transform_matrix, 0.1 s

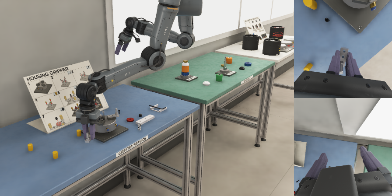R 427 -332 263, 43 -10 -90, -21 -98 0, 94. L 379 488 65, 1 0 -100, -100 5 -1, 19. Base. Camera -79 1684 727, 15 -92 -36, -99 -16 -1
right matrix: 0.879 -0.215 0.425 0.427 -0.193 -0.977 -0.096 -0.332 0.436 0.002 -0.900 0.263; gripper: 0.094
left matrix: -0.049 -0.999 0.011 0.379 -0.999 0.049 0.003 0.488 -0.003 -0.011 -1.000 0.065; gripper: 0.019
base: 0.000 0.000 0.000

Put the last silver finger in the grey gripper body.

right matrix: 0.879 -0.215 0.426 0.427 -0.193 -0.977 -0.095 -0.332 0.436 0.001 -0.900 0.263
left matrix: -0.036 -0.999 0.000 0.375 -0.999 0.036 0.002 0.445 -0.002 0.000 -1.000 0.090; gripper: 0.000
